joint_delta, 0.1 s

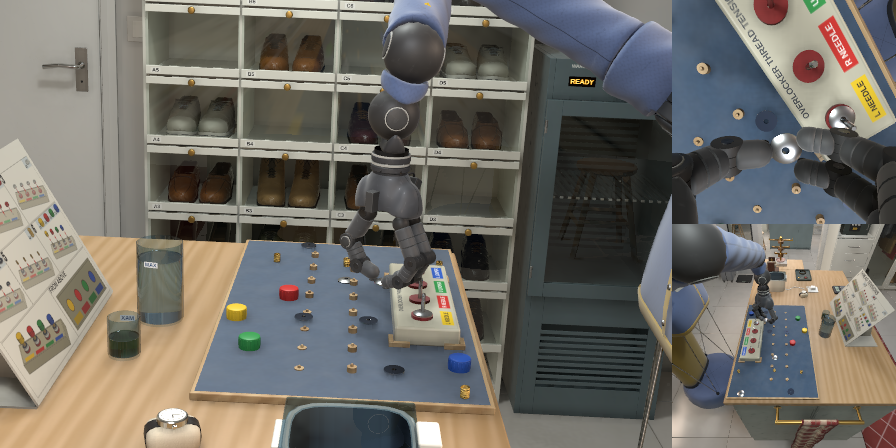R joints 120 27 -115 128 -66 14 43, 582 -62 90, 1 0 -100, -82 57 -1, 19, tips 0 -22 159, 15 20 160, -15 20 160. Torso joints 637. Camera 563 1376 610, 6 -96 -29, -100 -8 4

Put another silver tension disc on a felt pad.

R519530505549493510538485t500504498i500497499m500497499
